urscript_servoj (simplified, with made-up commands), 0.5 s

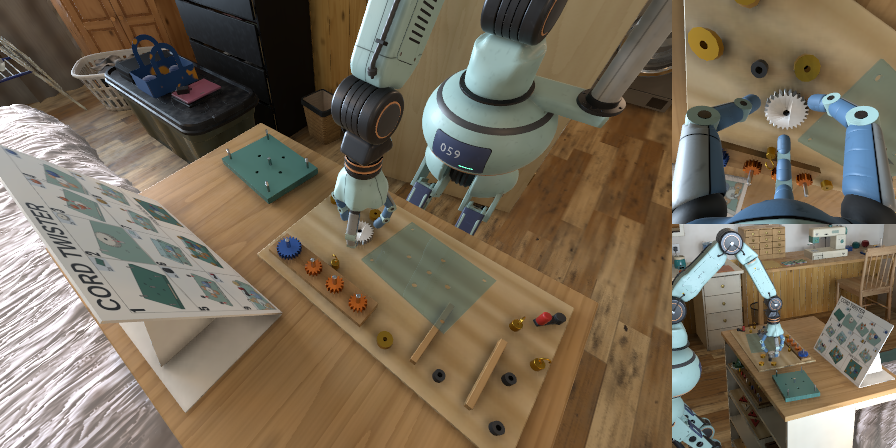R joints 5 32 114 1 26 -89, 428 -40 835, 0 0 -100, 13 99 0, 62, tips 0 -38 147, 34 19 146, -34 20 147. Torso joints 270. Base. Camera 741 173 1306, -47 -42 -78, -64 76 -2
servoj([0.0878, 0.5504, 1.9860, 0.0251, 0.4601, -1.5485])
rq_move(145)
set_thumb([0.000, -0.038, 0.147])
set_index([0.034, 0.019, 0.146])
set_middle([-0.034, 0.020, 0.147])
set_torso([0.270])
set_base([0.000, 0.000, 0.0000])

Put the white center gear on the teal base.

servoj([0.0881, 0.5817, 1.9799, 0.0266, 0.4347, -1.5503])
rq_move(144)
set_thumb([0.000, -0.039, 0.147])
